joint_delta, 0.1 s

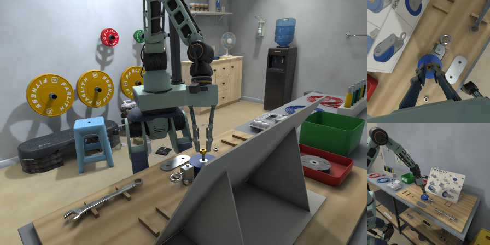R joints 10 29 20 114 -42 27 -116, 556 17 102, 30 -12 -95, -37 -93 0, 20. Torso joints 343. Base. Camera 1168 -242 424, -89 29 -35, 32 95 -4

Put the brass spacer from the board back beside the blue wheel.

R497502497501497498504480 B500500500
